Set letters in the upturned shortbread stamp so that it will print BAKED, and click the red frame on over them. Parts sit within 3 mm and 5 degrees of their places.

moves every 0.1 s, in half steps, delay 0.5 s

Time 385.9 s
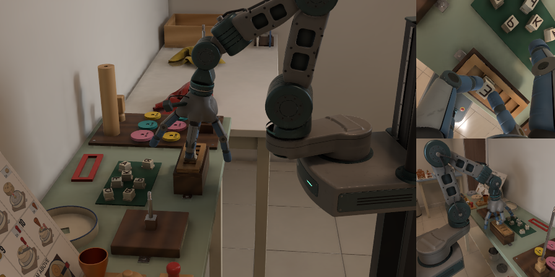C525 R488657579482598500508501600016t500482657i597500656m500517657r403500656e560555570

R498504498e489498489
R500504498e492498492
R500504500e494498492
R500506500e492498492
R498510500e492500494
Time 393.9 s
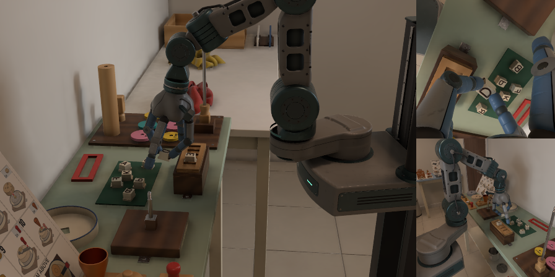C525 R478653569488599498403489522020t500483657i602500654m500521657r398500654e550554568

hold
hold
hold
hold
R500502500
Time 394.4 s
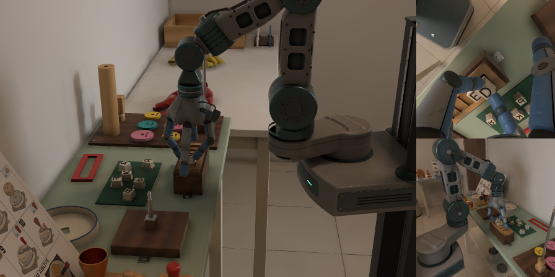C525 R487657572497600500400497507020t500483657i602500654m500521657r398500654e551554569

R500506500502500500500
R500508500
R500510500
R500510500
R500510500
Rm500481490
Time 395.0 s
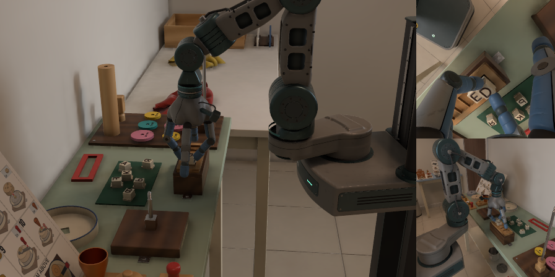C525 R487657572497600500400497507020t500483657i602500654m500521657r398500654e550554569

hold
hold
R500502500t500507497m500486493
Rt500502499m500495498
Rt500499500m500501500
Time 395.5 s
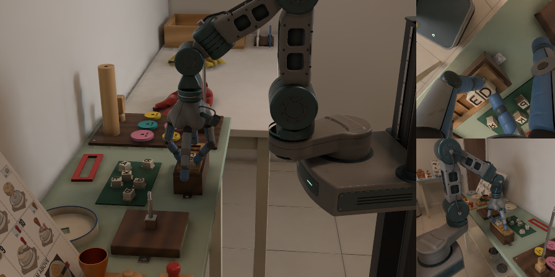C525 R487660572497600501400497507019t500483657i602500654m500521657r398500654e549554569

Rt500497500m500503500
Rt500495500m500505500
Rt500492500i511500493m500506500r489500493
Ri513500492m500503500r487500492
Rt500495501i513500491r487500491
Rt500497501i511500492r489500492
Rr490500492
R500498500t500500501i506500495r494500495
Rt500501500i505500495r495500496
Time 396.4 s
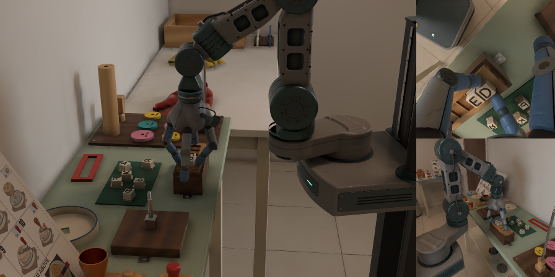C525 R487660572497600501400497507034t500474657i610500650m500527657r390500650e549554569

R498494500500500502500
R494476500498500502500t500505498i502500498m500494498r499500499
R486458495498500504500t500501499i501500499m500501500r499500499
R457462486493504514500t500505498i499500500m500494498r501500500
R425478472489508523500t500508497i495500505m500489496r505500504
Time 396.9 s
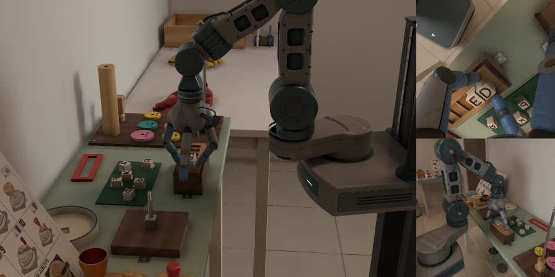C525 R487660572497600501400497507036t500472658i622500640m500527657r378500640e549554569

R406492467489512523500t500511496i493500506m500484493r507500506
R400500464489514517500t500496502i502500498m500505502r498500498
R398510462488514505500
R402524465486512491500t500492503m500511505
R419544473485510481500
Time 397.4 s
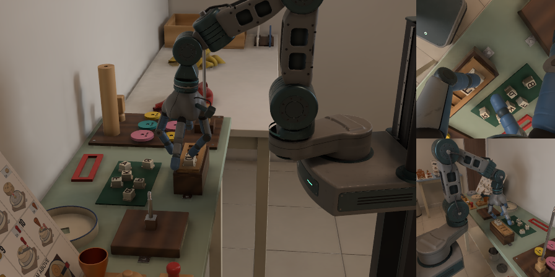C525 R478653569487599496401488511024t500478655i622500640m500521655r378500640e550554569

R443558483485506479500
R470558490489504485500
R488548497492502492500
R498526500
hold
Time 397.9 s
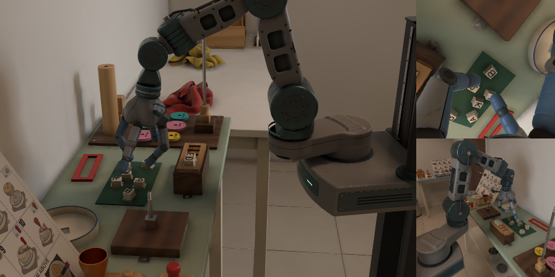C525 R453657559488598488403491524032t500475657i624500638m500525657r377500638e525559570

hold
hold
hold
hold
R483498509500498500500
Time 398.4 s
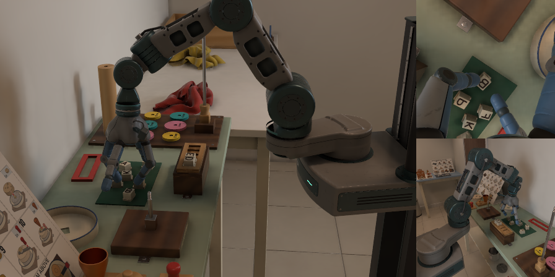C525 R449667558495598482403500525032t500474657i624500638m500526657r376500638e513565573

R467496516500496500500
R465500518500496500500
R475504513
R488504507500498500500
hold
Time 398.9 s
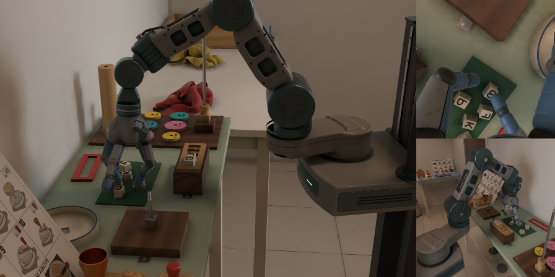C525 R448666559495598482403500525032t500474657i624500638m500526657r376500638e512565573

hold
hold
R500516500
R500530500
R500534500
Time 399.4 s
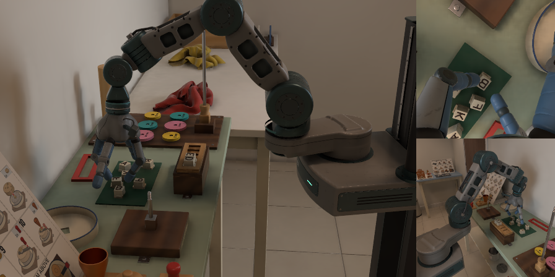C525 R443667562496598482403500522032t500474657i624500638m500526657r376500638e508568576

R500530500t500504500m500495500
R502522500
R502512500t500504500m500495500
Rt500504500m500495500
Rt500504500m500495500
R498500500t500505500m500495500
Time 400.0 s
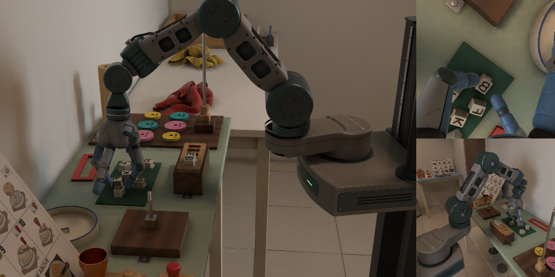C525 R442672562496598482403500522032t500474657i624500638m500526657r376500638e505570575

Rt500502499i500500501m500496498
Rt500506496i497500503m500489494r502500502
R500500500t500511494i493500506m500483490r504500504
R500492500t500511494m500483490r507500505
R500480500t500511495i493500505m500483491r507500505
